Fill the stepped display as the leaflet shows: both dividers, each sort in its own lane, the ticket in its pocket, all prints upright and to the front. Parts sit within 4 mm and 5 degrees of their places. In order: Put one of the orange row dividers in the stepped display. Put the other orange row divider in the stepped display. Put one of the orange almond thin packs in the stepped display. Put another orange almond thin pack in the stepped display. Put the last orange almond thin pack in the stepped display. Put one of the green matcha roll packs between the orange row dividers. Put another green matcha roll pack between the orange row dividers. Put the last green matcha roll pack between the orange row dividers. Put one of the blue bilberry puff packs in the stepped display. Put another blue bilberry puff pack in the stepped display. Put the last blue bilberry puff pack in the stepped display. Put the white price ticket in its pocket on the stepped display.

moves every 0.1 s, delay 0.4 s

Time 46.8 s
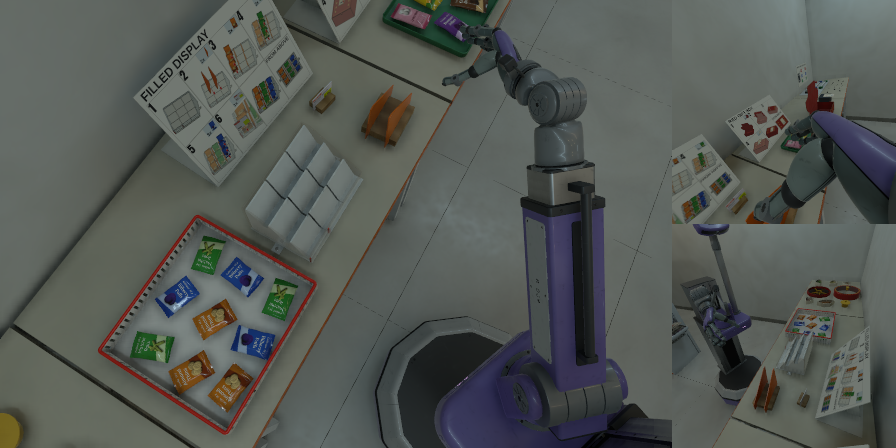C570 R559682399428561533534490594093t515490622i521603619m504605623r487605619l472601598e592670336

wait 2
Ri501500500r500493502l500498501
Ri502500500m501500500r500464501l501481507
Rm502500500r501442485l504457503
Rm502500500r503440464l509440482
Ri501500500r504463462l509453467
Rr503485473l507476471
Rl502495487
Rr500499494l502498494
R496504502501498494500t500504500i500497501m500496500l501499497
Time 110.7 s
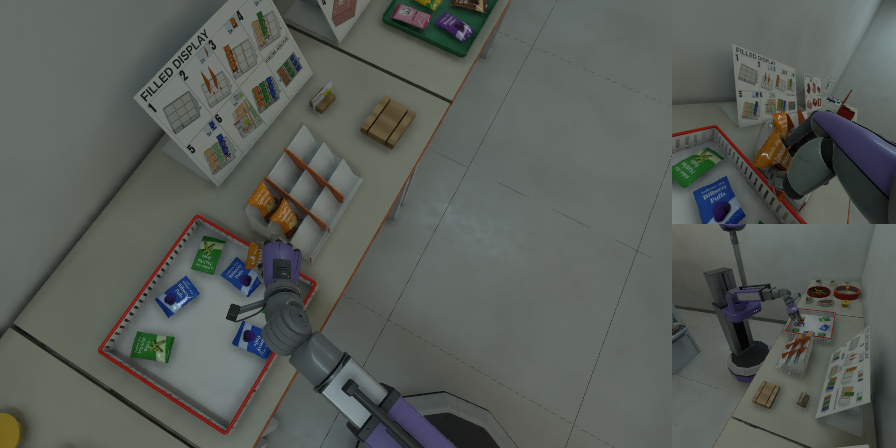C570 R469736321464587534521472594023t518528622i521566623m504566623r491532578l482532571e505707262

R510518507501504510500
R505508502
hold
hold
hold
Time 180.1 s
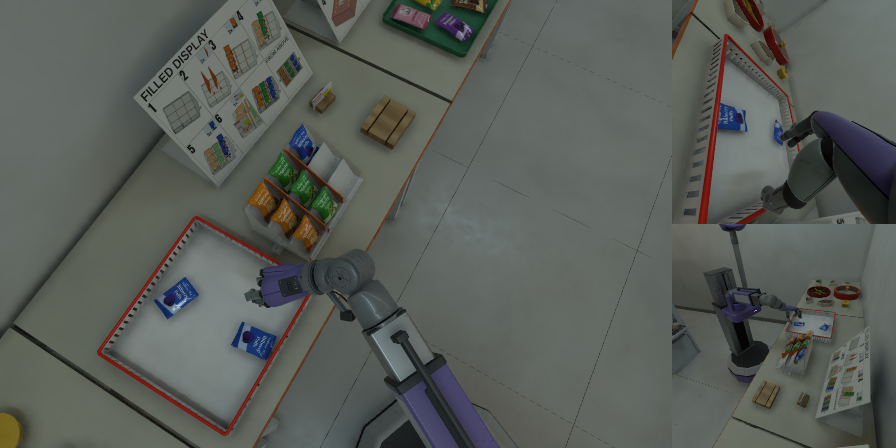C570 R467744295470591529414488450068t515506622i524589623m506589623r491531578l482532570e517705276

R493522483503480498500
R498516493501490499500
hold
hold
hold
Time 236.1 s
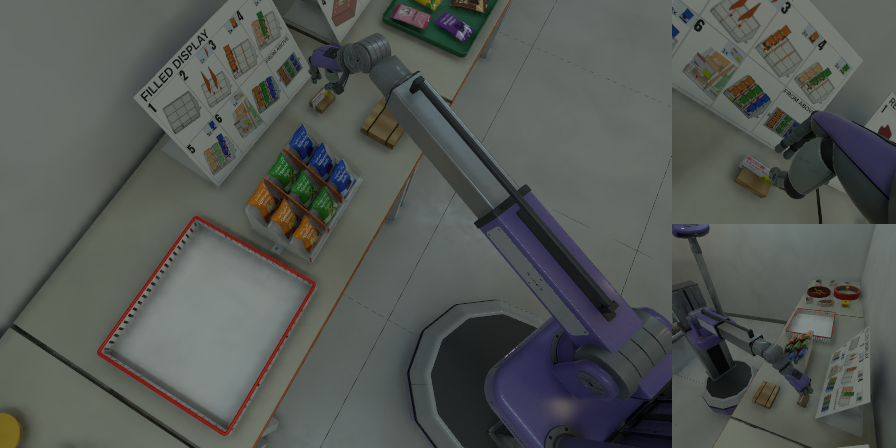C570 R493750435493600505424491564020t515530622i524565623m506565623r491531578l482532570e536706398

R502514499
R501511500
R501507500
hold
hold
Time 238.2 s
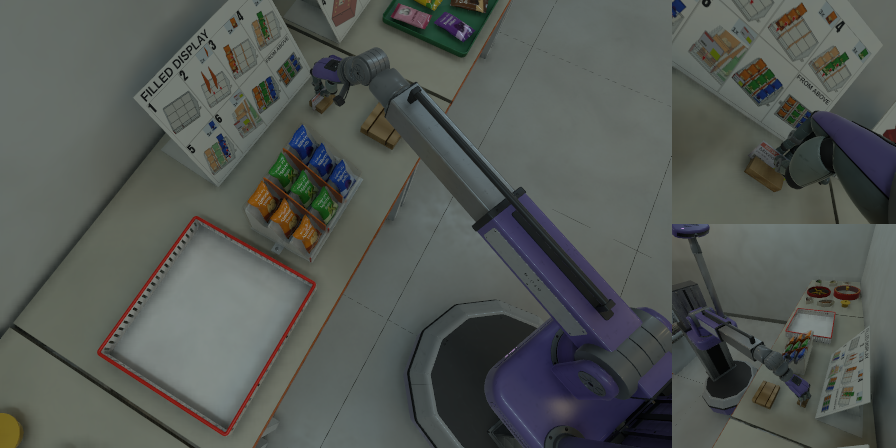C570 R494761435493600506423491563000t517547619i521561622m504561623r491531578l482532570e537715398

R501496500
R501491500
R501484499
R500478498501500501500
R498469493503501503500
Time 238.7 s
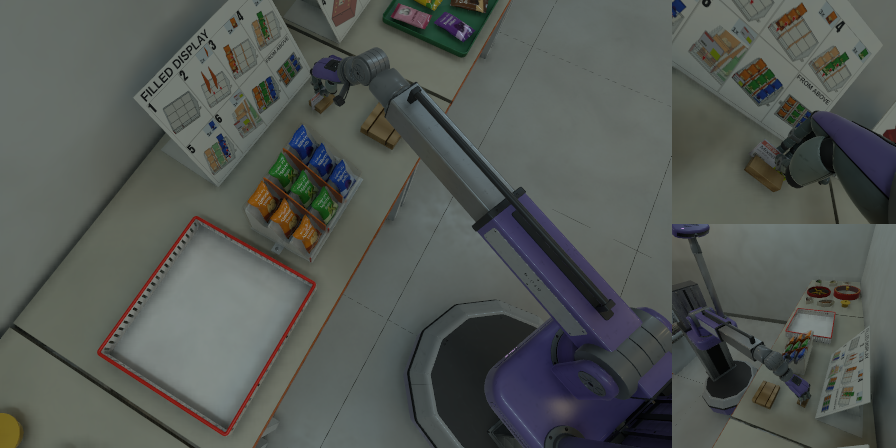C570 R494761435493600506423491563000t517549618i522562622m504561624r491531578l482532570e537715398

R493458484507502506500
R489449472510502510500
R485446461512502512500
R484448454511501513500
R483451448510501512500
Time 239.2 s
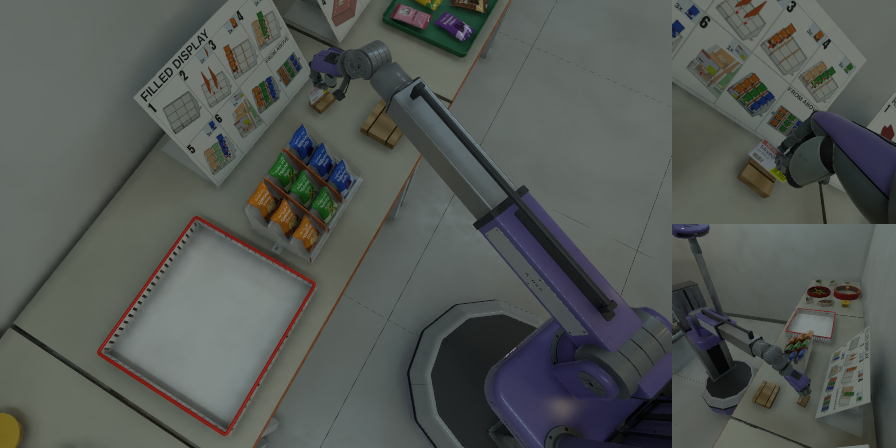C570 R492748433490599510424486563000t517549618i522562622m504561624r491531578l482532570e537706393

R487458443508499510500
R491463437505498508500
R498474434502496505500
R504485430500495501500
R508496428499494498500
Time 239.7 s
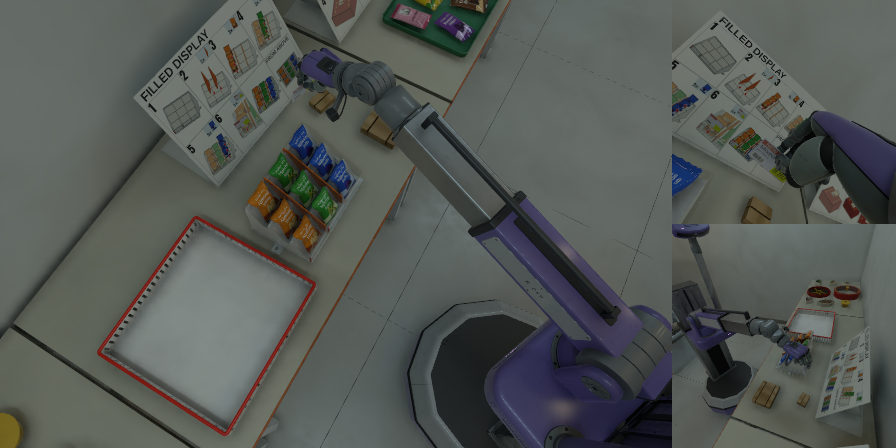C570 R484724411472592527430461560000t517549618i522562622m504561624r491531578l482532570e537694366

R511506429498494496500
R513514431497494495500
R514520432496494493500
R514525434496494491500
R514530436496494489500
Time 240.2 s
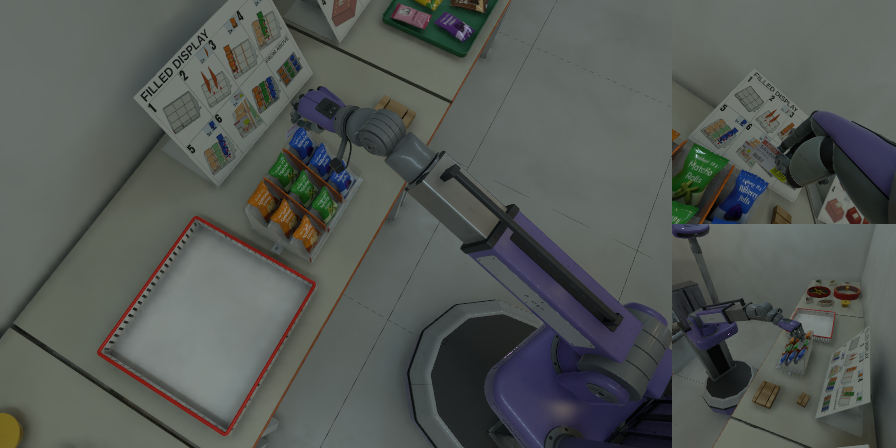C570 R485718377468591526427459554000t517549618i522562622m504561624r491531578l482532570e543691338

R514536438497495487500
R513541441498495486500
R511542452498496487500
R507539468498497489500
R504530483498498493500
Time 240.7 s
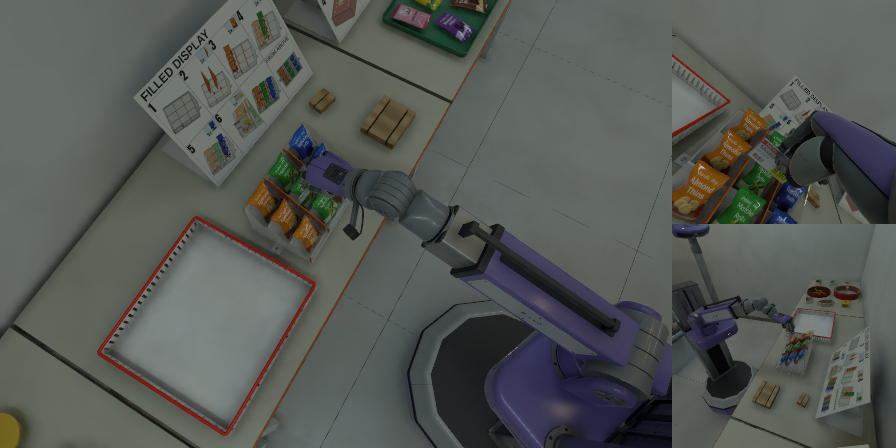C570 R491731345480596520417472549000t517549618i522562622m504561624r491531578l482532570e548697314

R502515493
R502504499
hold
hold
hold
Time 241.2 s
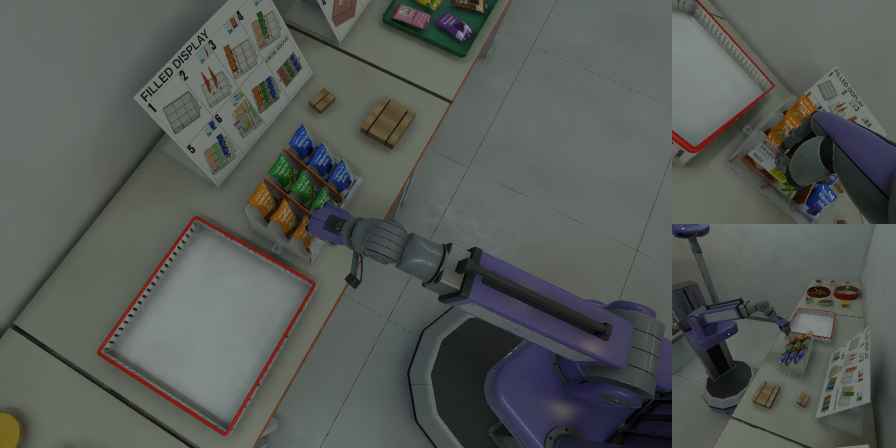C570 R494747330493598517412486545000t517549618i522562622m504561624r491531578l482532570e547707303

R500499501 B499500500
R497499502 B497498500
R494499502 B494496500
R492498503 B492494500
R490498504 B490493500
R488499505 B489493500
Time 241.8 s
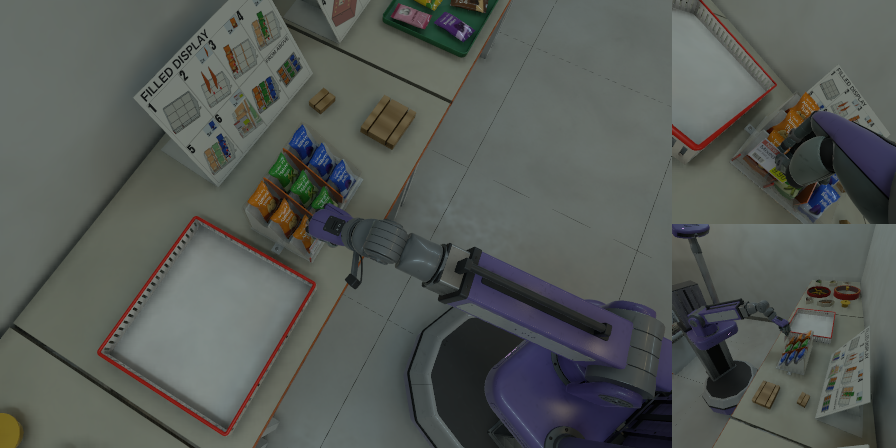C570 R494748330494598517412486545000t517549618i522562622m504561624r491531578l482532570e547707304

R488499504 B490493500
R489499503 B491494500
R493499504 B493495500
R496499502 B495497500
hold
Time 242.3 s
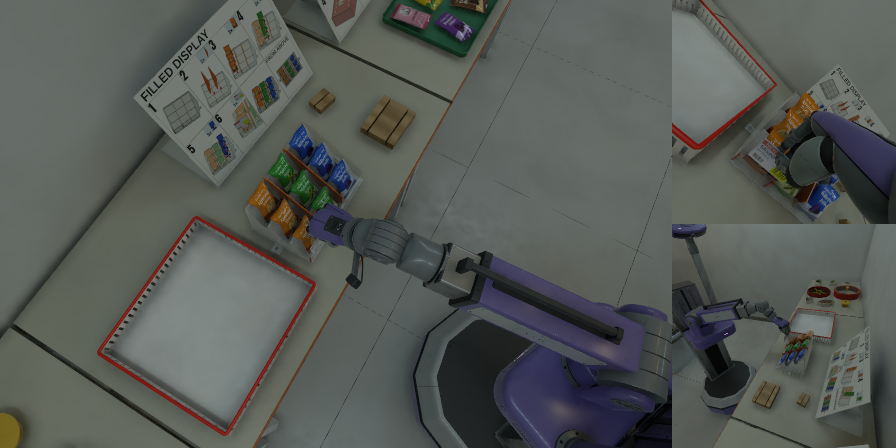C570 R495747330494598517412486545000t517549618i522562622m504561624r491531578l482532570e547706304

hold
hold
hold
hold
R501501500503500501500
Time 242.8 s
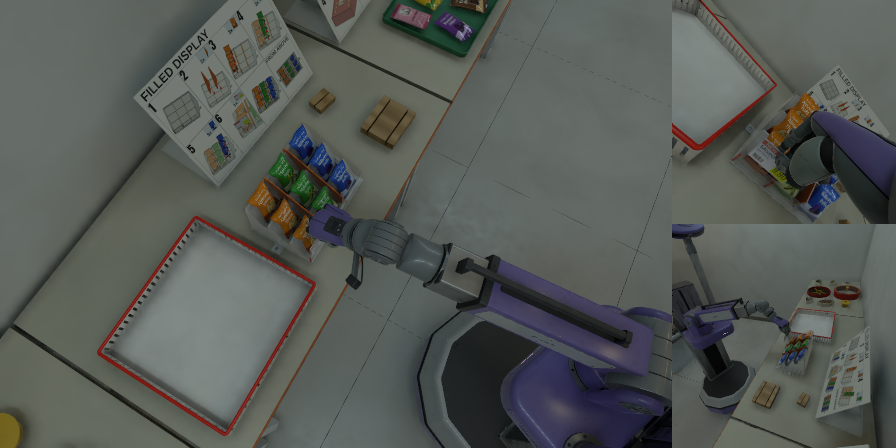C570 R495747330493598517412486545000t517549618i522562622m504561624r491531578l482532570e547706303

R502503499506499502500
R503505498508499503500
R503506498508499504500
R502506498508499504500
R501506500
R500506501
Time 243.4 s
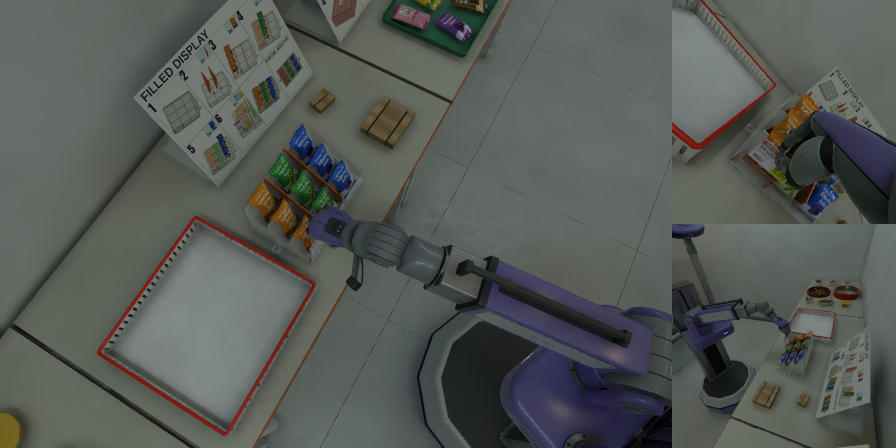C570 R495748330492597522412483544000t517549618i522562622m504561624r491531578l482532570e549709301

R499505502
R499504501
R499504501
R498504500
R498503499
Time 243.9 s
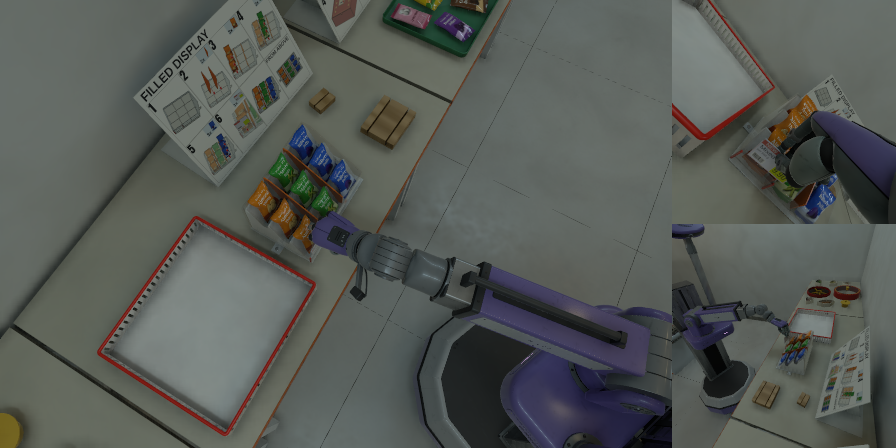C570 R495752330488595530412476541000t517549618i522562622m504561624r491531578l482532570e550714299

R499503497
R500503497
R500503498
R501503499
R502504500499500501500
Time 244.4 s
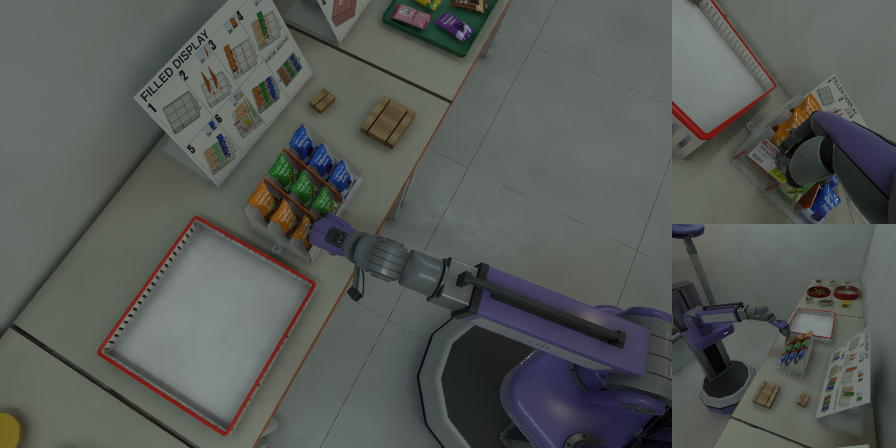C570 R493754330488595530412476541000t517549618i522562622m504561624r491531578l482532570e549715298

R502504502497500502500
R503504503495500503500
R503504504495500503500
R503505503495500503500
R503505503495500503500
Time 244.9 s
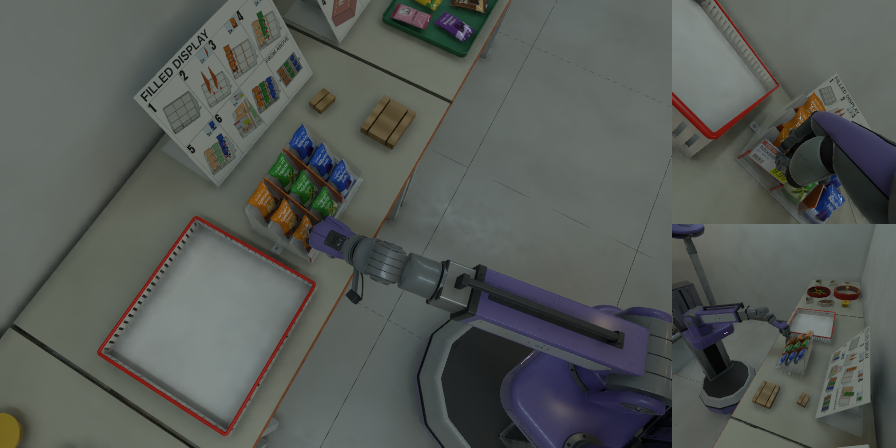C570 R493756329487595529412476541000t517549618i522562622m504561624r491531578l482532570e550717299

R503505503495500503500
R503505503496500502500
R502505501
R501504500
R501503500
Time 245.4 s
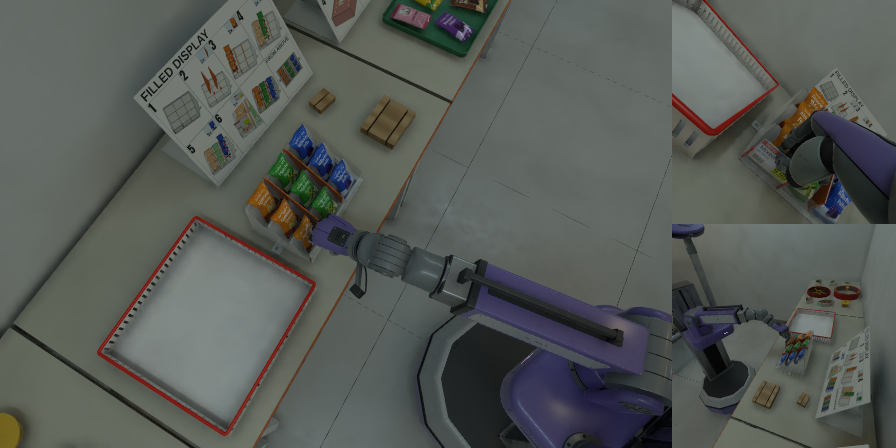C570 R494759331483596521413475543000t517549618i522562622m504561624r491531578l482532570e552719302

hold
hold
hold
Rt497491503i500502500m500502500
hold
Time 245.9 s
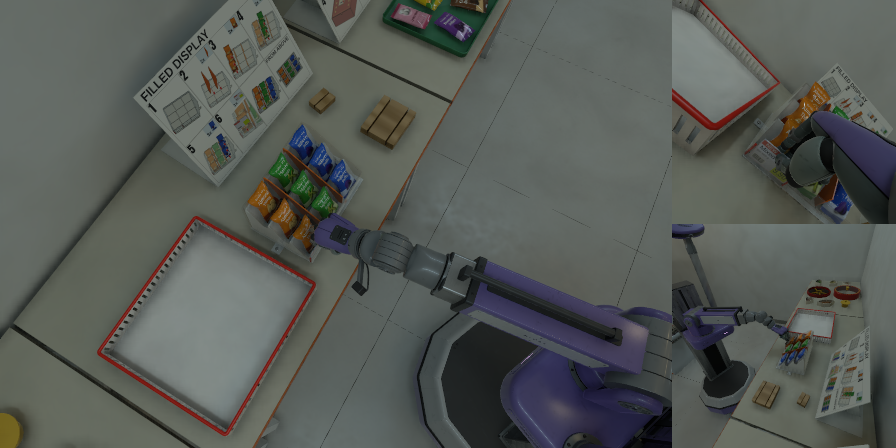C570 R494761331481597518414475544000t517549618i522562622m504561624r491531578l482532570e553721303

Rt498491503
Rt498492503i500499500m500502500
Rt499497501
Rm500502500
Rt500501500i499498500
Rt500501500m500502500
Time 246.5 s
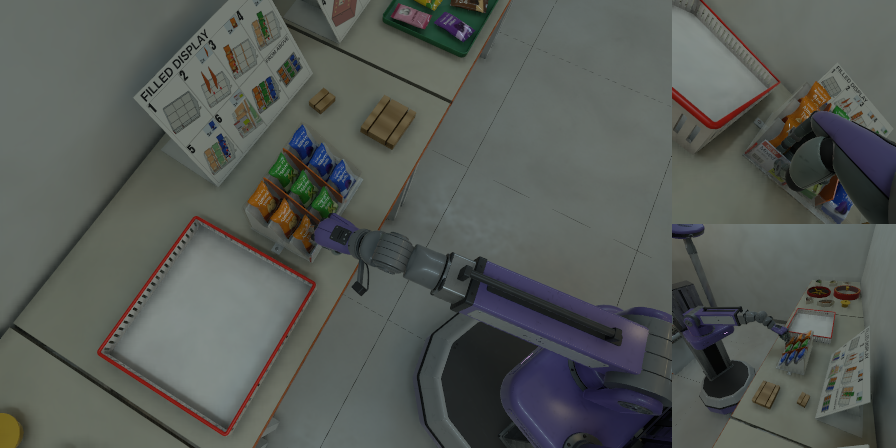C570 R494761331481597519414475544008t514540621i522564622m504563624r491531578l482532570e553721303

hold
Ri500501500
hold
Ri501502500
hold
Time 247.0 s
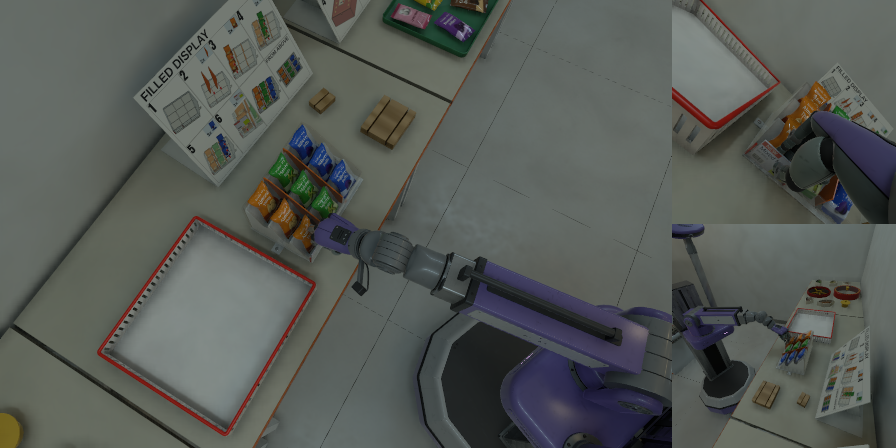C570 R494761331481597519414475544011t514539622i521563623m504566624r491531578l482532570e553721303

R501496500t501493500i503500500m503497499
R501492500t501490500i502503500m503500499
R501487500t501487500i502507500m502504499
R501482500t500488500i500510500m500509499
R503474499t500488500i500511500m500511500
R506466498t500489500i500510500m500510500
R511455495
R516447492
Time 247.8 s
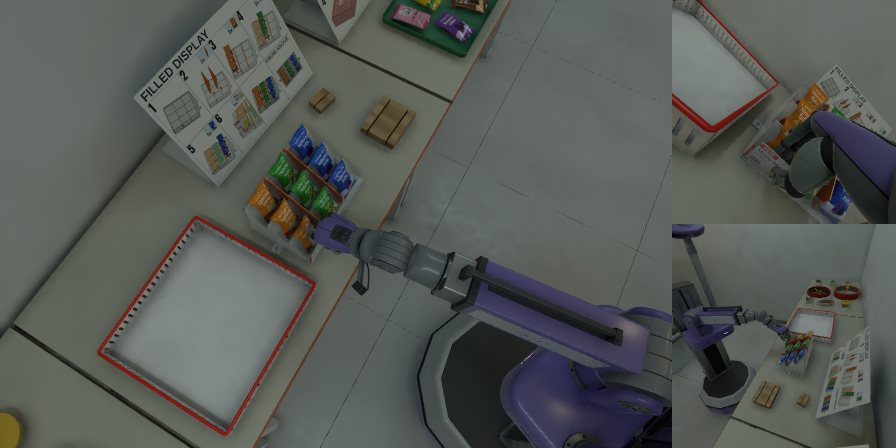C570 R494758331481597519414475544026t515528622i524568623m506568623r491531578l482532570e553718303

R519447490
R519457490
R514471493
hold
R502496499
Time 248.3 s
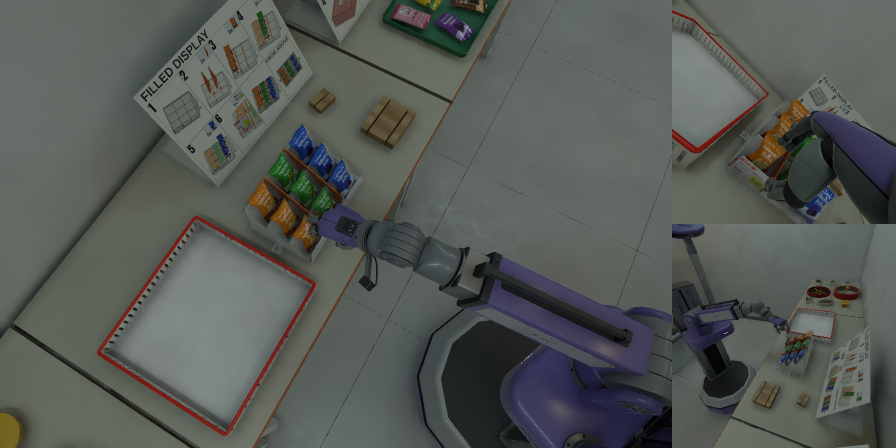C570 R499738328481596519414475544050t515515622i524580623m506580623r491531578l482532570e558701301

hold
R501499500
hold
hold
hold
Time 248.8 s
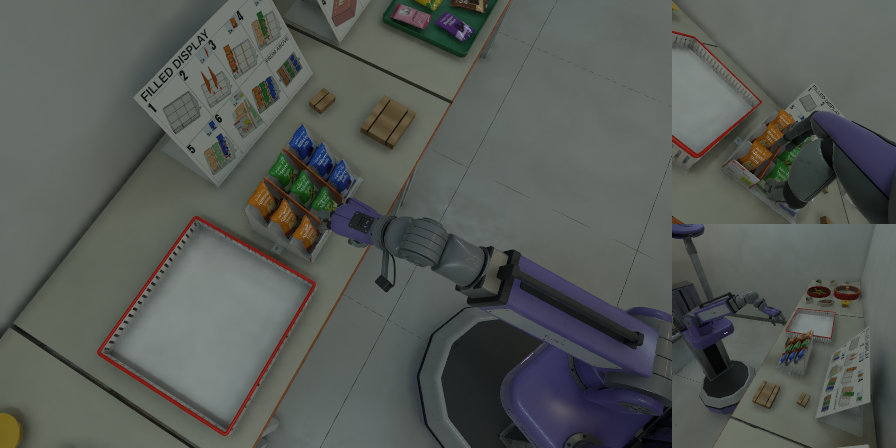C570 R503729326481596519414475544050t515515622i524580623m506580623r491531578l482532570e560695299

hold
hold
hold
hold
hold
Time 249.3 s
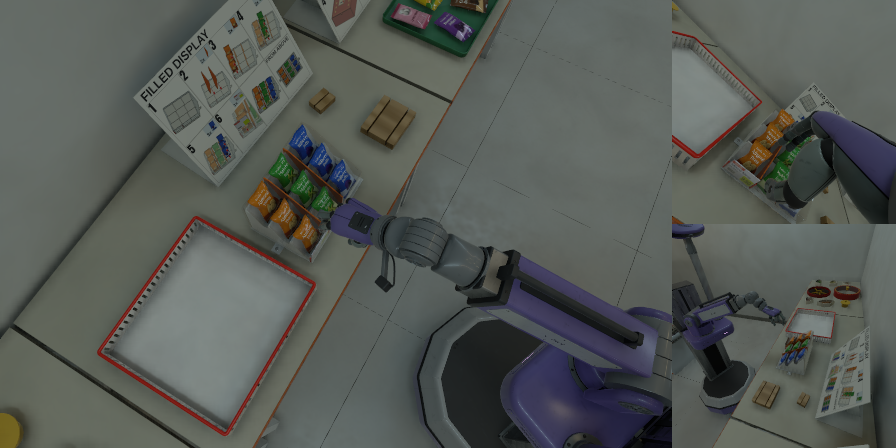C570 R503729326481597519414475544050t515515622i524580623m506580623r491531578l482532570e560695299

hold
hold
